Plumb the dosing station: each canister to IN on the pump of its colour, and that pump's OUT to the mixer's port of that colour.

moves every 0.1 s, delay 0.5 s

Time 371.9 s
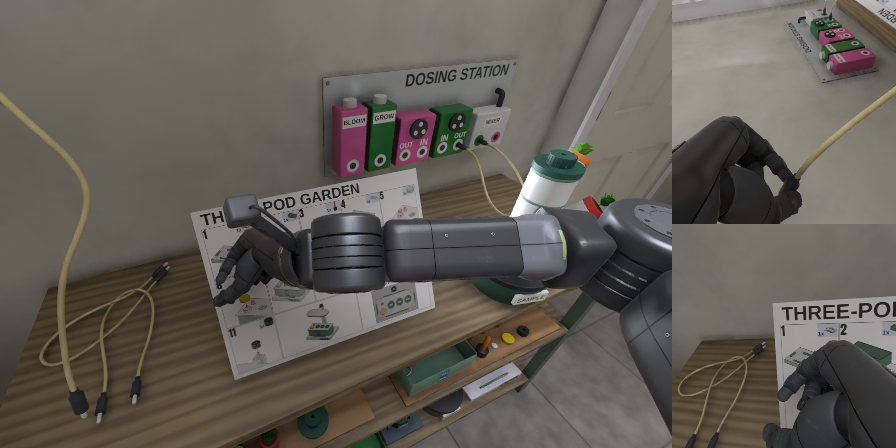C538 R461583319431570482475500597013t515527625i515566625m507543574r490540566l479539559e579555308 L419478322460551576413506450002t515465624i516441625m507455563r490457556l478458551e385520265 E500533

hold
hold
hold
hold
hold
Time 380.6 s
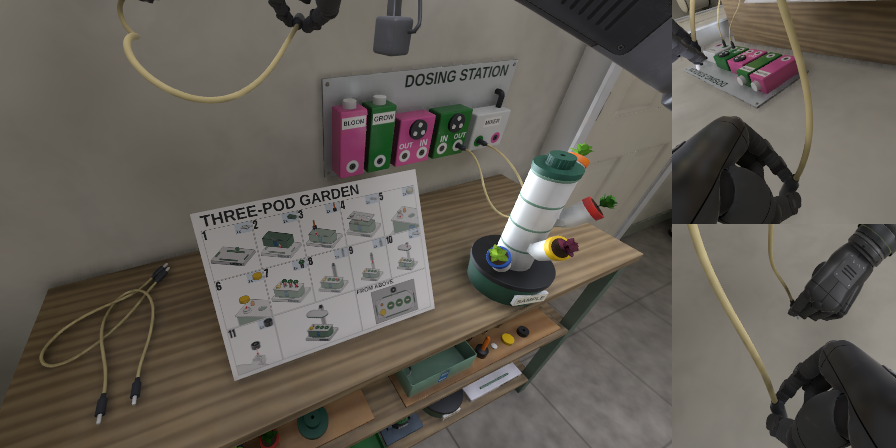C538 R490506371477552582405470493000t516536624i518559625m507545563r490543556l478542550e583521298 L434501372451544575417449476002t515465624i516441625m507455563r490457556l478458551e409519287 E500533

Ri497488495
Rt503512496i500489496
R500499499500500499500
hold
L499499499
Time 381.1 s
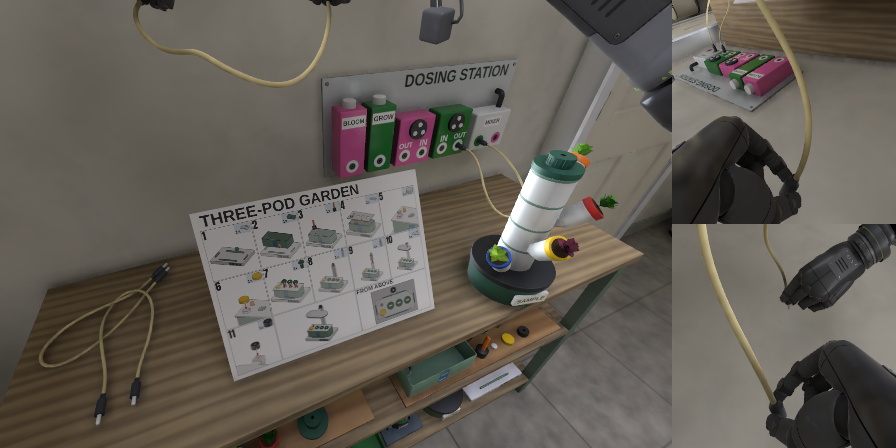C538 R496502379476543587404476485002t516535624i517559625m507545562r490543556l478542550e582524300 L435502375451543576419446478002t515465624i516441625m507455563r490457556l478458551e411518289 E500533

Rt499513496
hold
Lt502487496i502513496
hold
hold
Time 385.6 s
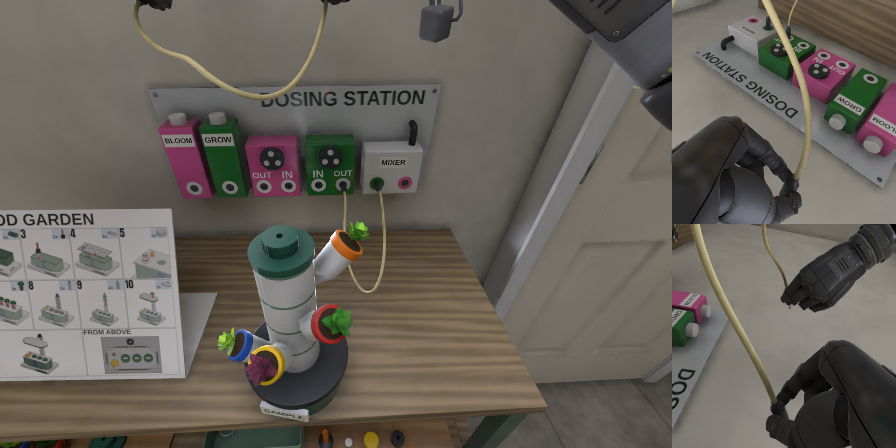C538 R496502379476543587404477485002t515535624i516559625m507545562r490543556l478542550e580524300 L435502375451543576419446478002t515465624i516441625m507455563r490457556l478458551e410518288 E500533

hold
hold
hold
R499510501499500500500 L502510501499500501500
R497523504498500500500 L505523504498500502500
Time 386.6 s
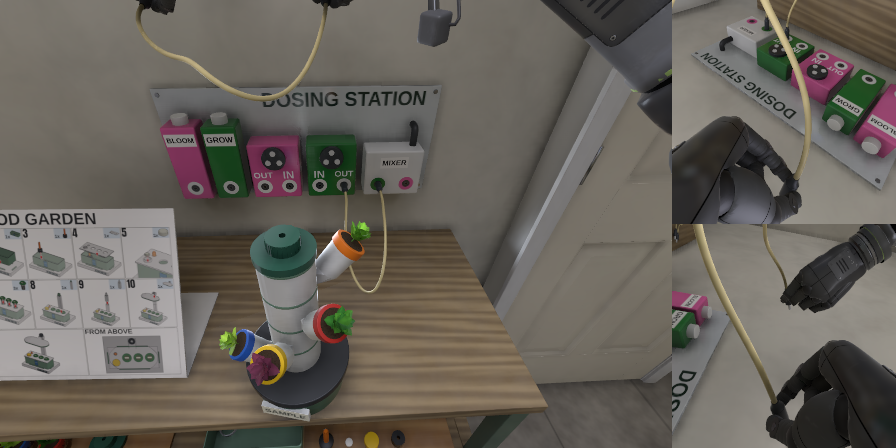C537 R495505380477544587404477486002t515535624i516559625m507545562r490543556l478542550e582524300 L435505375450543575419446478002t515465624i516441625m507455563r490457556l478458551e411519289 E500533

R496555506493499499500 L506555505494498507500
R498555505492499499500 L506556505493498508500e502519507
R498555503492500499500 L505556504493498509500
R499555502492500500500e500523504 L504556502492498510500
R499555501491500500500e499523503 L502556501492498510500
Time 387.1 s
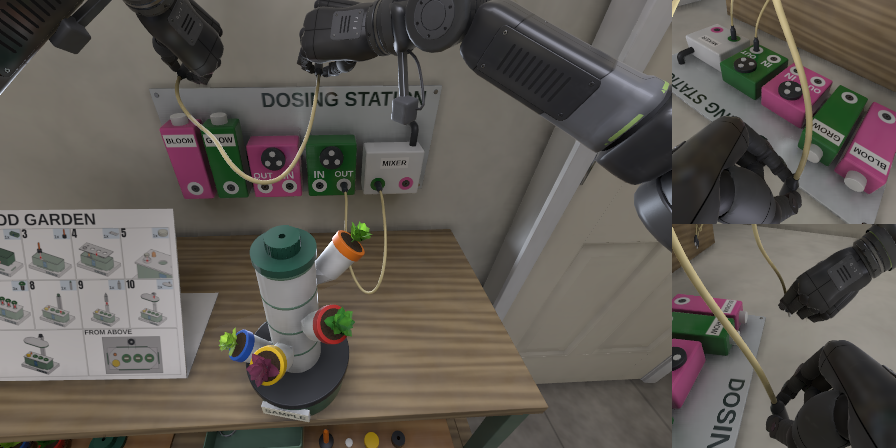C538 R491532385476550583404476487002t515535624i516559625m507545562r490543556l478542550e583537304 L439532381445544571425437480002t515465624i516441625m507455563r490457556l478458551e408533293 E500533

R501555501491499500500e498525503 L501556501491498511500
R500554501491499499500 L502556501492498511500
R501554501491500499500 L502555501492498511500
R500549502491500499500 L501550502493498510500
R500539506493500500500 L500540506494498507500
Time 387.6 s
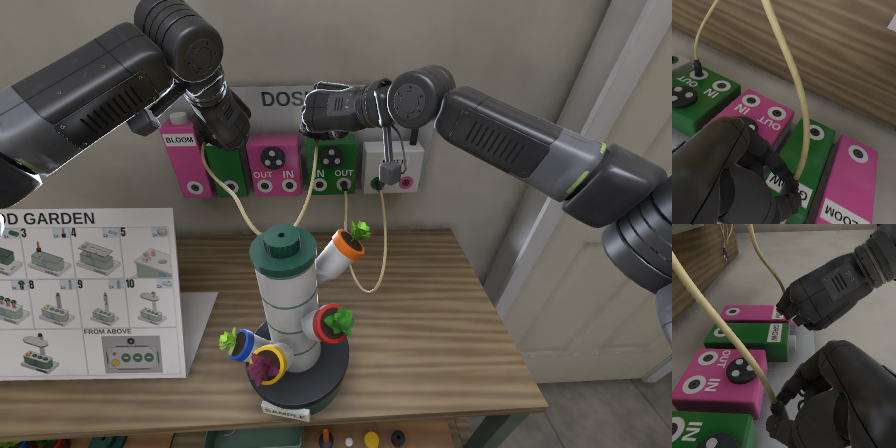C538 R490557386477561576403476489002t515535624i516559625m507545562r490543556l478542550e583546306 L440557382436543564435425486002t515465624i516441625m507455563r490457556l478458551e409540296 E500533

R499526511 L500527511496499504500
R500513509499500500500 L500513509
hold
hold
hold
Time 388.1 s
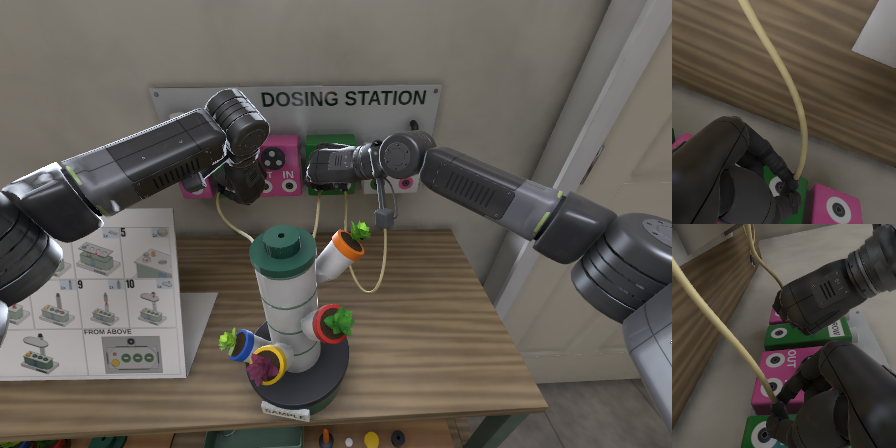C538 R490585387477572565403476492002t515535624i516559625m507545562r490543556l478542550e582559307 L440584384427540556450414495002t515465624i516441625m507455563r490457556l478458551e414550300 E500533

hold
hold
hold
R499498500
hold
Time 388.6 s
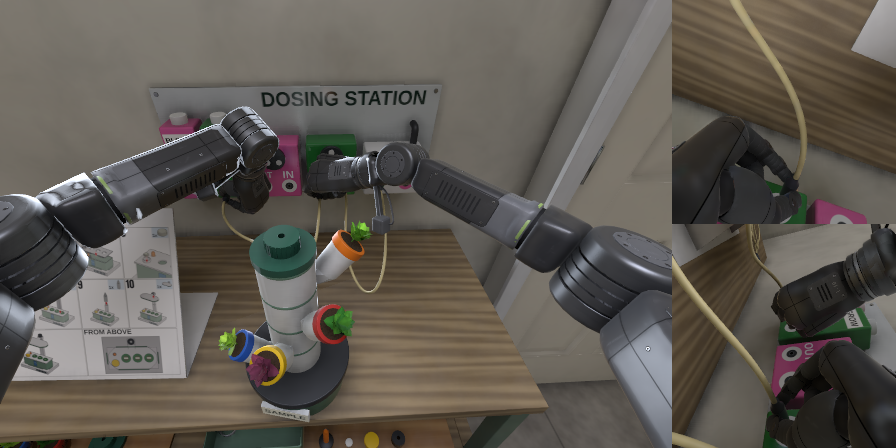C538 R490590390477573564403476493002t515535624i516559625m507545562r490543556l478542550e578564308 L440590387426539554452413497002t515465624i516441625m507455563r490457556l478458551e419554302 E500533

R499498499
hold
hold
R500499500t501514495i502486495 L500499501501500500500t501486496i503516494
R500499502 L500499503
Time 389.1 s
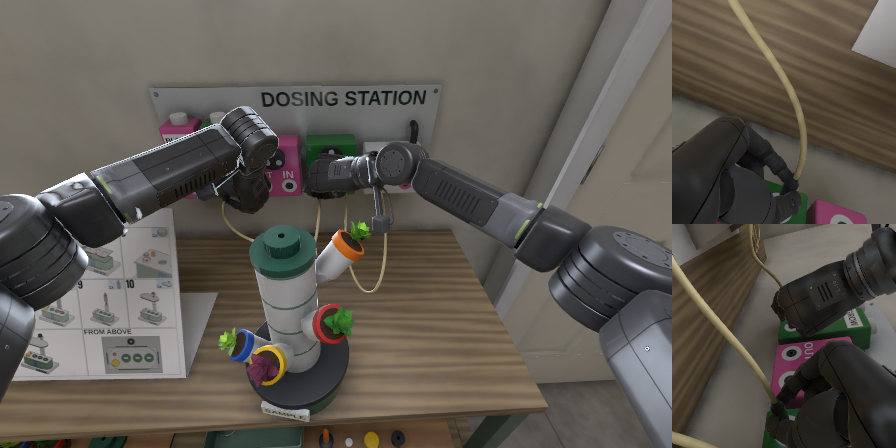C538 R490590391477573564403476493002t515535624i516559625m507545562r490543556l478542550e577564308 L440590387426539554452413497002t515465624i516441625m507455563r490457556l478458551e419554302 E500533

R501499503t501515495 L500499504502500500500
R501499503499500500500 L500498505t501485495
R501499504 L500498504
R500499504 L500498504
R500499504501500499500 L500499504500500501500
R500498505501499497500 L500499505499500503500
R502498506501498493500 L501500506498501508500
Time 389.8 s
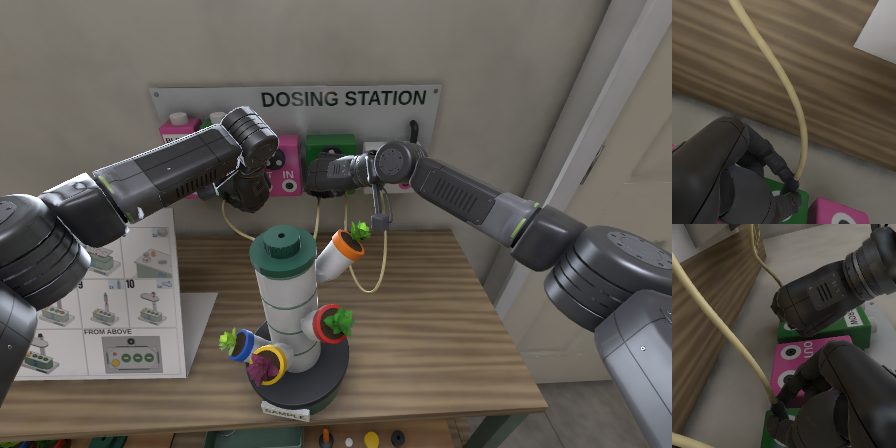C538 R489590392477573564403476493002t515535624i516559625m507545562r490543556l478542550e576564308 L440590388426539555451413496002t515465625i516441625m507455563r490457556l478458551e419554303 E500533

R503498508501497488500t501516494i503484494 L500500508497502512500t501484494i502517493
R502500510502497484500t501519493i504481493 L500502509496502516500t501480493i503520492
R501500510502498484500t501523491i504478490 L500502509496501516500t501477491i504523490
R501500507501499489500t501525489i503475488 L500501506498500511500t501474489i505526488
Rt501528487i502472486 L499499505500500505500t499471487i505529485
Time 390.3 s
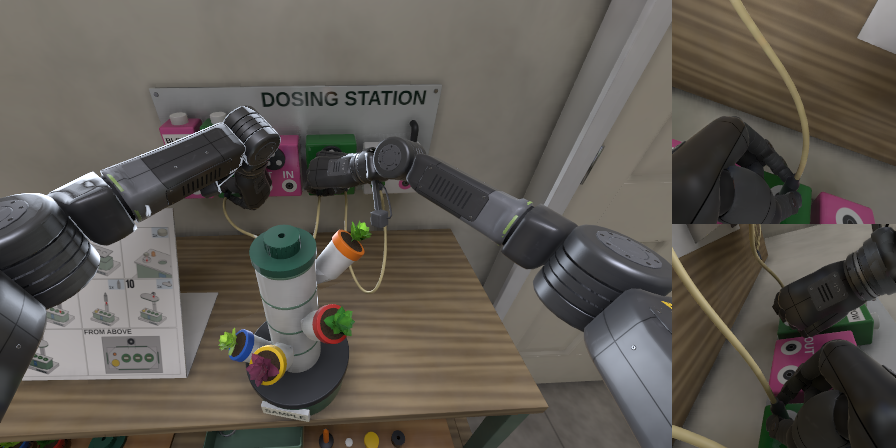C538 R489590394478574564403477492001t516535624i516559625m507545562r490543556l478542550e573565309 L440590391425538555453412496002t515465624i516441625m507455563r490457556l478458551e422554304 E500533

Rt501531485i502470484 Lt499469485i506532483
hold
hold
L499499504
hold
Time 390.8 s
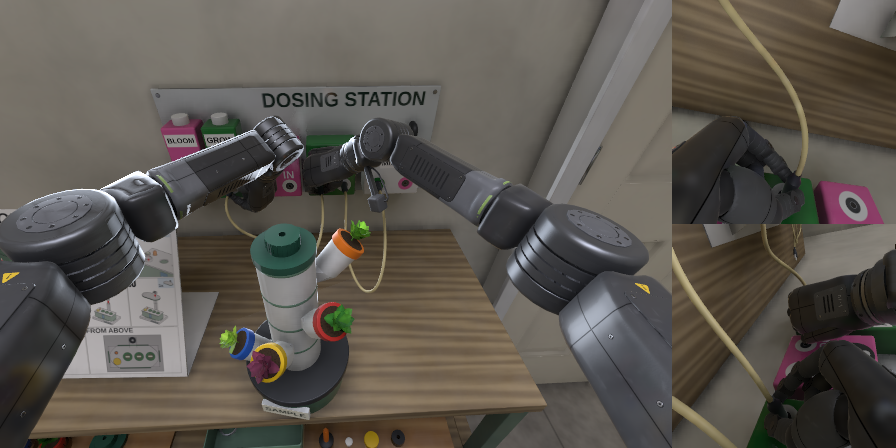C537 R490590398491576564401499487000t518536624i520558625m507545562r490543556l478542550e563559311 L440590394419524554473404503001t518464624i516441625m507455563r490457556l478458551e434554308 E500533

hold
hold
hold
Lt498470486
hold
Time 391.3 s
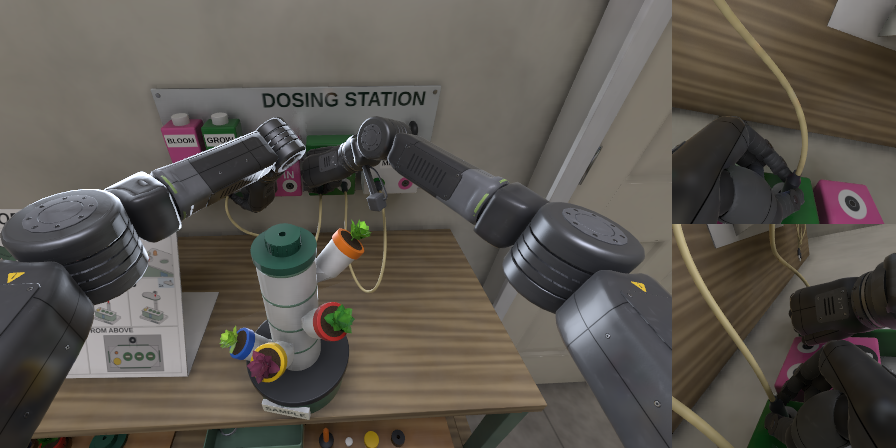C537 R489590398491576564401500487000t518536624i516558625m507545562r490543556l478542550e563558311 L440590394419524554474404502001t518463624i516441625m507455563r490457556l478458551e435554308 E500533

Rt500522491i504478491 Lt498478491i504524489
R502499501t500507498i501493498e504495500 L499499501t499493498i501507498
R500499498t500499500i500501500 L499498498t500501500i500499500
R499499495502502500500t500499500i500501500 L499499496502503500500t500501500
R499499493503502500500t500498500i500501500 L499499493503505500500t500502500i500499500
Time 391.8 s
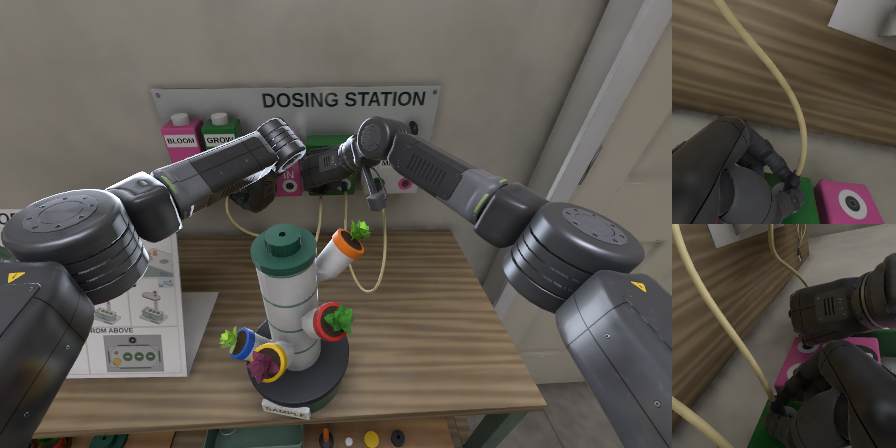C537 R489590398491576564401500487000t518536624i516558625m507545562r490543556l478542550e563558312 L440590394419523554474404502001t518464624i516441625m507455563r490457556l478458551e435554308 E500533

R499498489504503500500t500498500i500502500 L498500489504506500500t500502500i500498500e475497495
R499497488504503500500 L498500487505506500500t500502500i500497500
R499497488504502500500t500498499 L498499488505506500500t500502499
R499498491504502500500i500499499 L499500491503505500500t499503500i499500500m500501503r500502502l500501502
R500500495i500499500m500500501r500499501l500500501 L499500495501503500500t498502500i499500500m500502507r500501504
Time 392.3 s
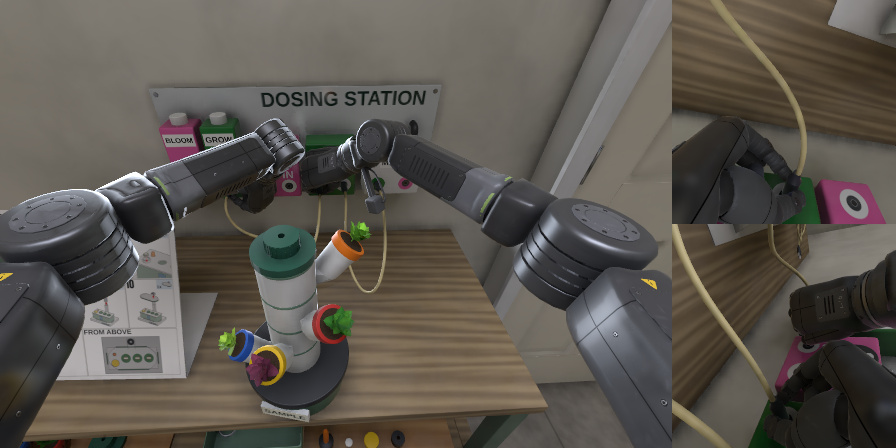C538 R489590395492575566401500489004t517534624i516561625m507545562r490543556l478542550e566557310 L440590392421522557474403501005t519467625i516439625m507455563r490457556l478458551e429554305 E500533

Rt499498500i500501500m500497504r500498504l500499504 Lt497501500m500503505r500502507l501502506
Rt498499501m500500505l501497504 Lm500502505l501501503
Rt498499501m500498506r500499506l500499504 Lm500501503r500500504l501502504
Rm499501507 Lr500500502l501501503
Ri499501500r500500504l500500502 Lm499500502r500500502
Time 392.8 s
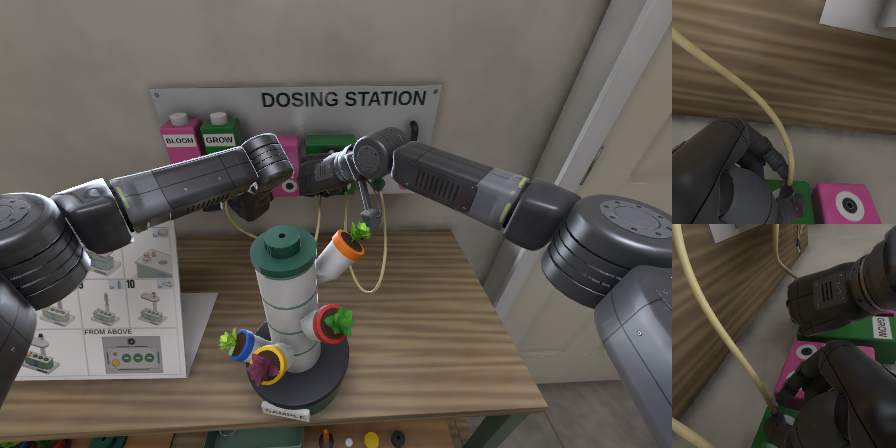C538 R489590392495570571400500493007t517531623i516561625m507545562r490543556l478542551e572555309 L440591388426518565474403498009t518470624i516437625m507456566r490458558l478459552e420553303 E500533

R500499498m499501504l501500502 Lm499500502r500500502l500500502
R500499497r500500502 Lr500500502
Rm500500502r500500502l501500502 Lm500499502r500501501l500500501
L500498498r500501501
hold
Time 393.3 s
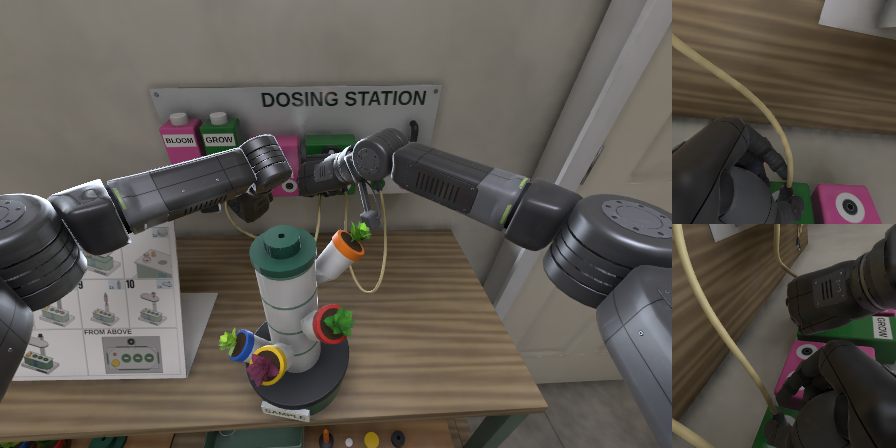C538 R489590392495571571400500493008t515530624i516563625m506543570r490541562l478540556e572555309 L439591388426518565474403498008t516470624i515436625m507458571r490459564l479461558e419553303 E500533

Rr500499501l500500501 Lm500499501
hold
L501499499t499496500i500505500
Rl501499501 L501499500
Li500505500
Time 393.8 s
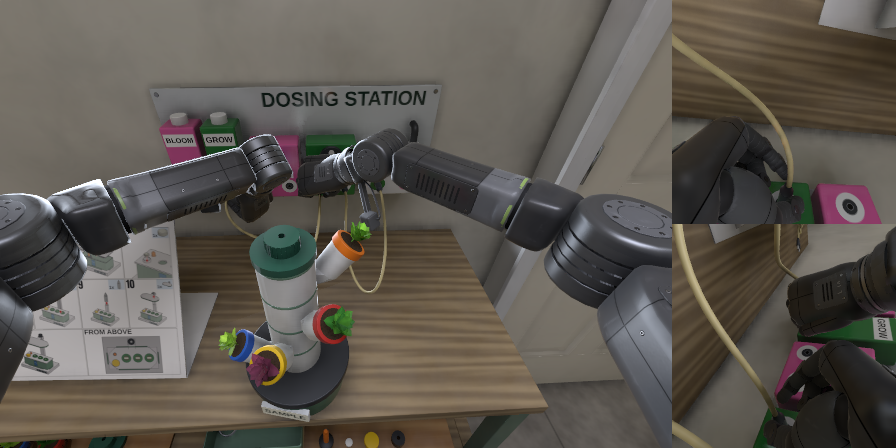C538 R489590391495571571400500493009t515530624i515564625m506543574r490541566l479540559e573555309 L439591388426518565474403498008t516470624i515436625m506457574r490460566l479461560e419553303 E500533

L501499499t500496500i501505500
Lt500496500i500505500
Lt500496500i500501500
Lt500498500i500499499
Lt501486495i503517494m500500498r500500499l500500499
L500498500t503473487i506531485m500500497r500500497l501500497
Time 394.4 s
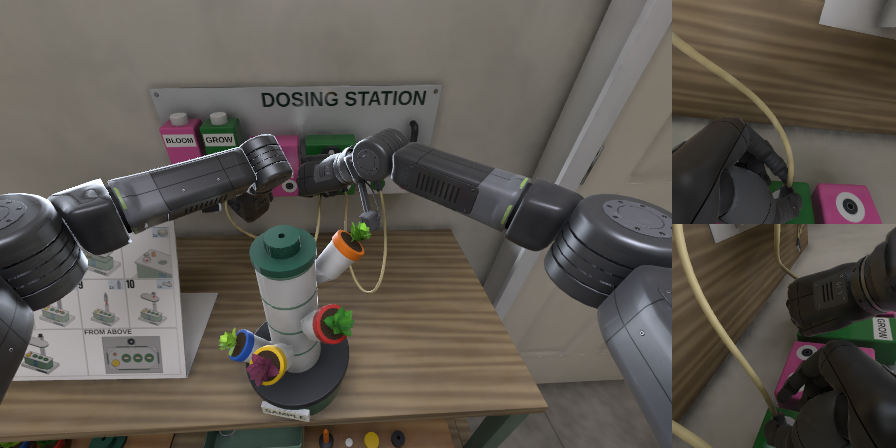C538 R489590391495571571400500493009t515530624i515564625m506543574r490540566l479539560e572555309 L440591388426519565474403498002t515466624i516442626m506457574r490460566l479461560e420553303 E500533

L500497500t505463479i508539477m500500497
L501496501501501499500t505463479i508538476m500500497r500500497
L501496503501501497500t506462477i509540473m500500497r500500497l501500497
L504497504501501495500t506465478m500500497
L504497506500500494500m500500497r500500497
